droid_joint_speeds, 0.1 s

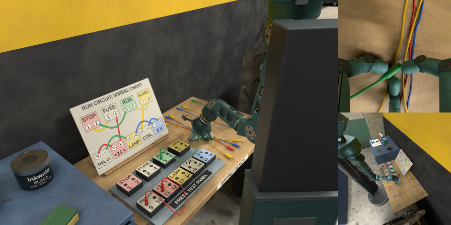R joints -26 2 90 29 -73 72, 440 198 6, 50 1 -87, 45 -86 25, 24, tips 0 -20 137, 17 10 136, -17 10 136. Torso joints 775. Base. Camera -655 310 757, 87 3 -48, 1 -100 -4

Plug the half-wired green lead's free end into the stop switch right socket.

[0.00, -0.01, 0.01, 0.00, 0.00, 0.00, 0.84, 0.000, 0.000, 0.000, 0.000, 0.000, 0.000, 0.000, 0.000, 0.000, 0.000, 0.000, 0.000, 0.00]
